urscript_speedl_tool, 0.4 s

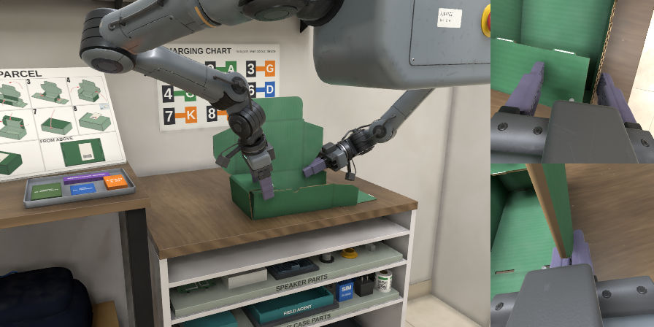R 185 348 1235, -88 38 -28, -33 -7 94, 6. L 42 328 1035, 19 90 39, 32 32 -89, 70. Base. Camera 414, 0 25 97, 100 1 0

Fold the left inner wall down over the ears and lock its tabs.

speedl(in_tool([0.000, 0.000, 0.000, 0.00, 0.00, 0.00]), a=5) # right
rq_move(255) # right
speedl(in_tool([-0.003, -0.007, 0.008, 0.00, 0.01, 0.00]), a=5) # left
rq_move(66) # left
set_base([0.000, 0.000, 0.000])
